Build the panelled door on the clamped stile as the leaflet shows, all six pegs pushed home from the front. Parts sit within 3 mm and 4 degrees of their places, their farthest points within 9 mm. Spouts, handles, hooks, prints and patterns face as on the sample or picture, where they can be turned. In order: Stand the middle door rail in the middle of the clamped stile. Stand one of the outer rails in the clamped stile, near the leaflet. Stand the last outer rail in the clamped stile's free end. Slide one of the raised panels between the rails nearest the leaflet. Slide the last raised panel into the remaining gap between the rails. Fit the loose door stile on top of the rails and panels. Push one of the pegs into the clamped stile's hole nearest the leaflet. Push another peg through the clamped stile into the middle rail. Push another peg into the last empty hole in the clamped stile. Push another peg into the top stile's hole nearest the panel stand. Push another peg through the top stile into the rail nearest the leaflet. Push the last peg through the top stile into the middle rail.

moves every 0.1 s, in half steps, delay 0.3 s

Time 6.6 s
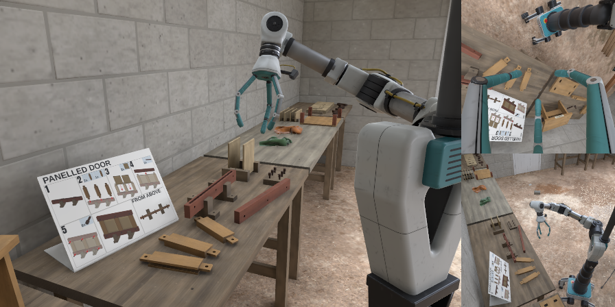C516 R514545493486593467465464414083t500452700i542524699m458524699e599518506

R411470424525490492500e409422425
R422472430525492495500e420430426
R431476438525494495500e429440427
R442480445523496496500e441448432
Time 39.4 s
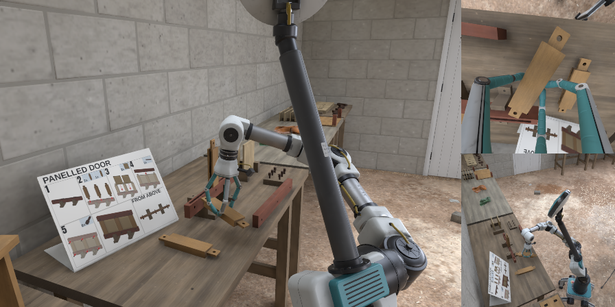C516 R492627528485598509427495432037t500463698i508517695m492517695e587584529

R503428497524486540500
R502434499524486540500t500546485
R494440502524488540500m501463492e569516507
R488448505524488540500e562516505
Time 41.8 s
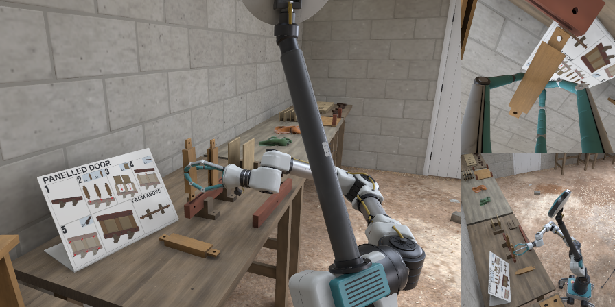C516 R463596543408500539461500408037t500463698i508517696m492517696e614612538

Rt500546484
hold
R499496496
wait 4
R497496497
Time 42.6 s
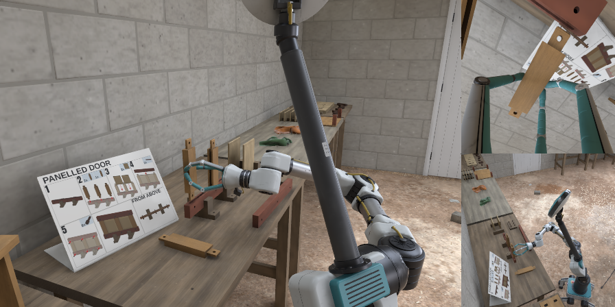C516 R463596543408500539461500408037t500463698i508517696m492517696e614613538

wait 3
R502502499501500502500
R504506499501500504500e507534502
R504512499e505546503
R502512499e503548503
R500514497e500542503
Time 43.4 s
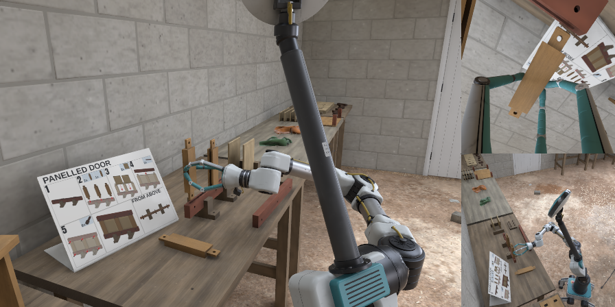C516 R463596543408500539461500408037t500463698i508517696m492517696e614614538

R499514496e498540501
R497518497e501540502
R497520497e500542500
R496528498e500544500
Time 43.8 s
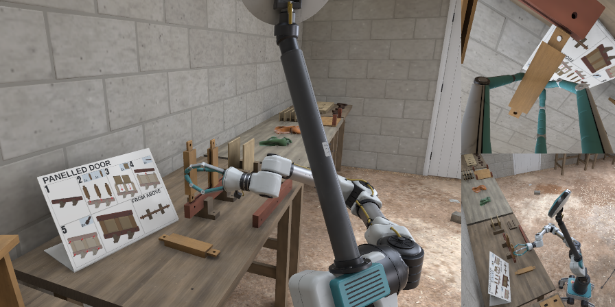C516 R463598543408499539461499408037t500463698i508517696m492517696e614619538

R497536500e499546498
R496542501e500548497
R496546501495500497500e500548497
R496546498t500548484i501465492e502542496
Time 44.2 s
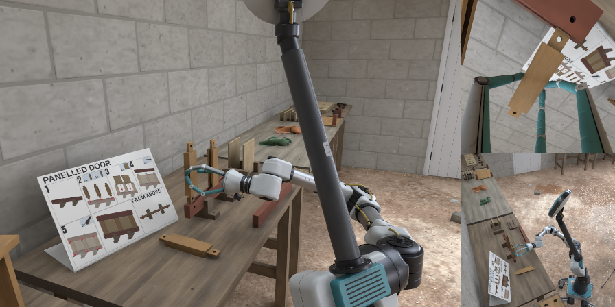C516 R464600543408497539461500408036t500462698i506516695m490516696e613624538

R496546498e505538496
R495548497t500547486i478475484m531476482e505538496
R495548497e503544495
R495546497495500497500e500546494
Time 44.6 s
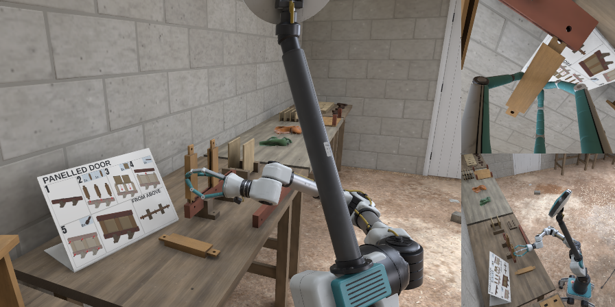C516 R464604543408497539461501408036t500460698i504515695m488514696e613630538

R495542497e500544494
R495536497e500534494
Re502522496
hold
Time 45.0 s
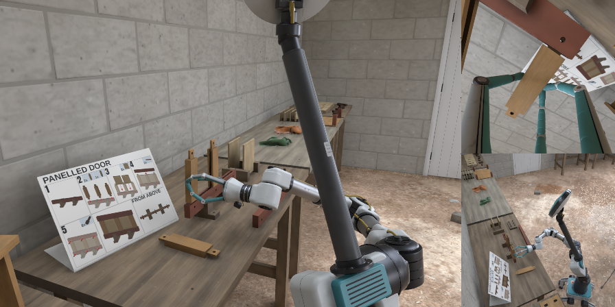C516 R464608544408497539461501408035t500462698i501516693m492516695e612635538

hold
hold
hold
hold
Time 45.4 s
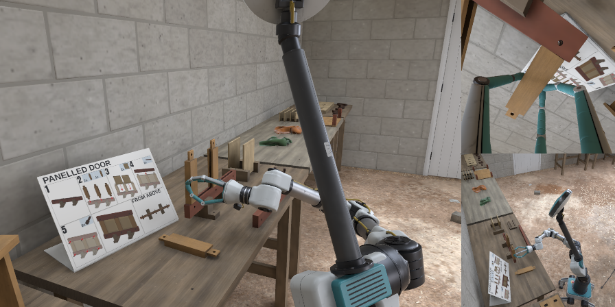C516 R463609543408497539461501408035t500462698i499516693m492516695e612638537

R495522497
R495516494496500498500t500535492i487480491m521482489
R495508494497500500500t500512498i495493497m507493497
R498498494500500500500t500499500i500501500m499500500
Rt500499500i501500500m499500500
R499496496t500499500i502500500m499500500
Rt500499500i502500500m499500500
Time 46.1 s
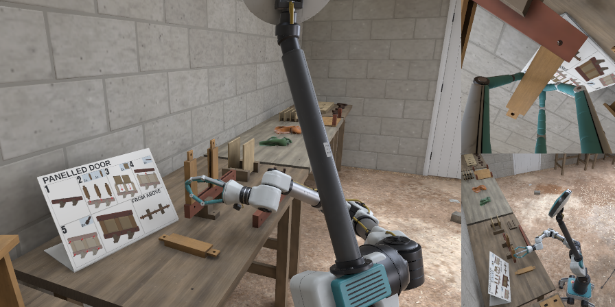C516 R463609543408497539460502408037t500461698i500517693m491517695e612638537

Rt500495500i509501501m492502501
Rt500488501i526508504m475507503
Rt500486501i533506505m473506503
R500498497t500493501i525504504m482503502
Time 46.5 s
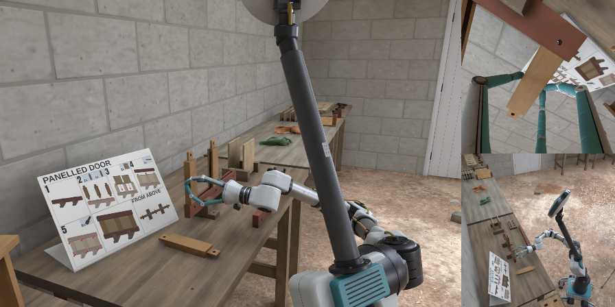C516 R463609543408497539461501408042t500458698i502518694m489518696e611638537

Rt500501501i513500502
R500500497t500504500
Rt500504500i502499500m499500500
Rt500504500i502499500
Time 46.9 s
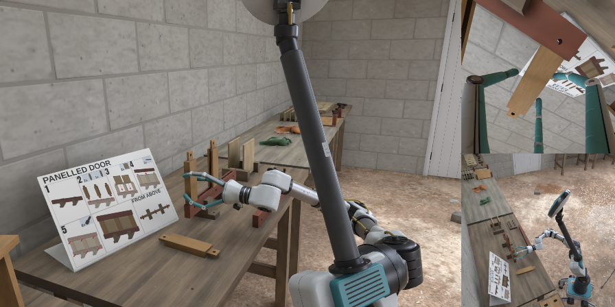C516 R463609543408497539461501408083t500446700i537524699m462523699e611638537

Rt500504500
Rt500504500
hold
hold
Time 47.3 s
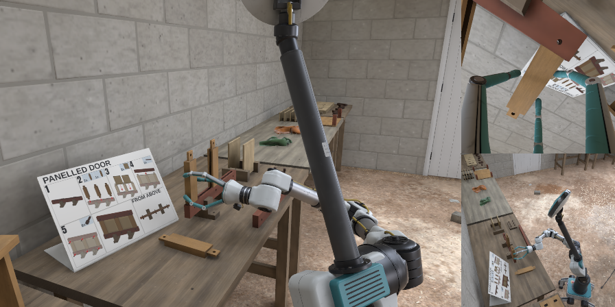C516 R463609543408497539461501408081t500451700i539523700m461523699e612638537

R513500497
R528500492
R551500483
R566500472499500498500t500498500i502501500m497501501e564496492
R567500461495500488500e557472496
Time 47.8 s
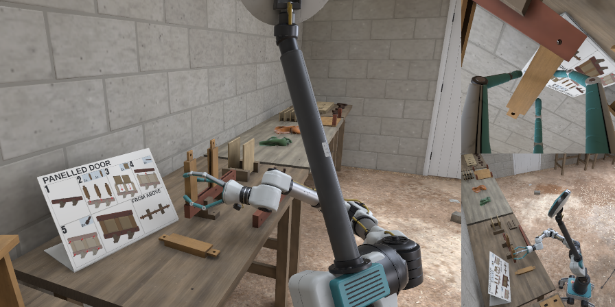C516 R464609543408497539461501408079t500454700i540523700m461523699e613639537

R555498453489502478500e538446501
R532498451484502466500
R511498451480500459500
R499498453479500454500
